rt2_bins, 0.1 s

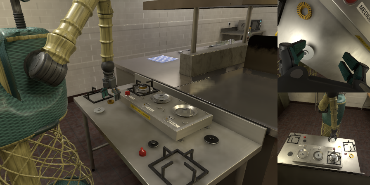R 486 -49 929, 1 -1 -100, 26 -97 1, 106. Base. Camera -172 -1105 1475, 61 70 -38, 75 -66 -3

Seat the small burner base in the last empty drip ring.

0 128 128 128 128 128 128 14 128 128 128
